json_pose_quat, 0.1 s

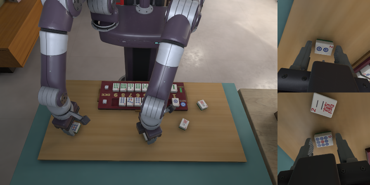R 525 -283 46, 1 -1 -100, -97 23 -1, 54. L 553 15 45, 0 0 -100, -93 -38 1, 54. Base. Camera 800 -38 710, -56 2 -83, -1 100 3
{"right": {"position": [0.525, -0.283, 0.046], "rotation": [0.000, 0.622, -0.783, 0.004], "gripper": 0.054}, "left": {"position": [0.553, 0.015, 0.045], "rotation": [0.003, 0.829, -0.559, -0.001], "gripper": 0.054}, "base": [0.000, 0.000, 0.000]}

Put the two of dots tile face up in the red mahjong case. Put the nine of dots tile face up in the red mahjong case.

{"right": {"position": [0.525, -0.283, 0.042], "gripper": 0.014}, "left": {"position": [0.552, 0.014, 0.041], "rotation": [-0.001, 0.829, -0.559, 0.001], "gripper": 0.014}}
